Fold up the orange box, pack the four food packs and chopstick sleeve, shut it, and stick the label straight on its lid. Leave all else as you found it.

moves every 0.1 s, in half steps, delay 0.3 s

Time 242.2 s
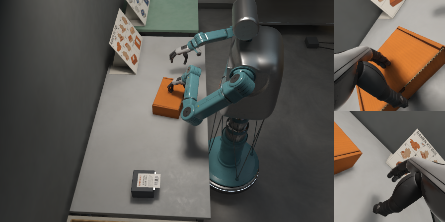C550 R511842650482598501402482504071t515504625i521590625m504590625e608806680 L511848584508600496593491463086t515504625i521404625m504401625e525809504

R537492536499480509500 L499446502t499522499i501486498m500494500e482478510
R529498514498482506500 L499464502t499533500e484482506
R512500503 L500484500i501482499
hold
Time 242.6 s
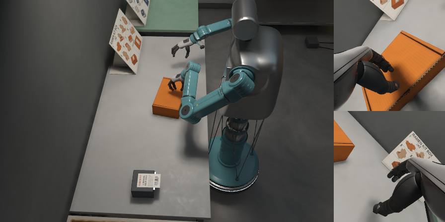C550 R514840661479598499402479496071t515504625i521590625m504590625e616791690 L511842584510599496592489463032t516468624i520427627m504415625e524808505

hold
hold
hold
hold
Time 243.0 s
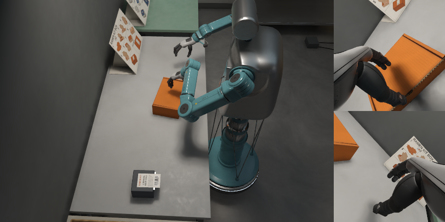C550 R518839663476597496404476488071t515504625i521590625m504590625e619783693 L511837584510599496592489463080t515501624i521406626m504405626e521805506

L502500501
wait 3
B500501501
B498507503
R501500498 B495518508
L500500496 B492529514
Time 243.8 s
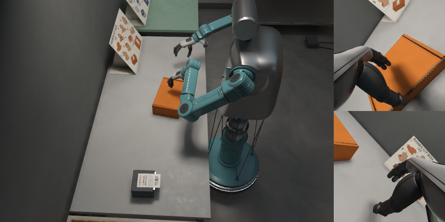C550 R518839663476597496404476488071t515504625i521590625m504590625e619784693 L511837584510599496592489463080t515501624i521406626m504405626e522805506

B490539519
B488548522
R500500500 B485555525
B484559528
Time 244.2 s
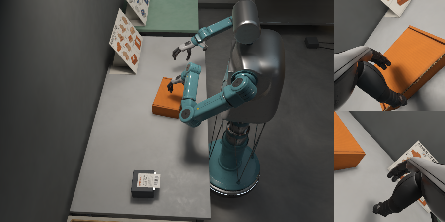C550 R515839650476597496404476485071t515504625i521590625m504590625e616783686 L511837572510599496593489466080t515501624i521406626m504405626e523805497

B483561529
B483562530
B483561529
B484558527
